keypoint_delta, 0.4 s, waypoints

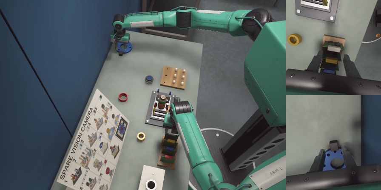R -106 1057 1060, 0 100 -1, -98 0 20, 42. L 178 985 446, 0 100 0, 98 0 -21, 52. Base. Camera 1115, 3 83 55, 100 -3 0

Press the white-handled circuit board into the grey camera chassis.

R500500500 L502529508 B500500500
